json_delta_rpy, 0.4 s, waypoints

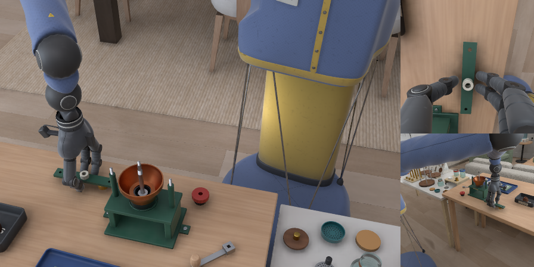R 697 -392 30, 0 0 -100, -99 -17 0, 36, tips 0 -30 177, 15 28 178, -15 29 178. Camera 1332 227 925, -68 -31 -67, -41 91 0

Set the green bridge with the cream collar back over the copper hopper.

{"arm": {"position": {"x": 0.0, "y": -0.1, "z": -0.1}, "rotation": {"roll": 0.0, "pitch": -0.1, "yaw": 0.0}, "grip": 0.18, "thumb": {"thumb_x": 0.0, "thumb_y": 5.0, "thumb_z": 0.0}, "index": {"index_x": 0.0, "index_y": -6.5, "index_z": 1.0}, "middle": {"middle_x": 0.0, "middle_y": -5.0, "middle_z": 0.0}}}
